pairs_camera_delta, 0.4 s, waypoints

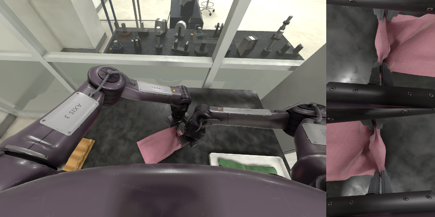R 130 189 691, -2 49 87, 89 -38 23, 4. L 81 109 743, 3 57 82, -90 38 -23, 4. Base. Head 0 58. Camera 1527, 0 -53 -85

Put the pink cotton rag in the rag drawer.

R: position x=-5 y=-13 z=-26 rotation rx=+1.9 ry=+1.3 rz=-2.5 grip=+2 | L: position x=-9 y=-13 z=-27 rotation rx=+0.3 ry=+1.5 rz=-2.9 grip=-1 | base forward=+0 left=+0 turn_left=+0.0
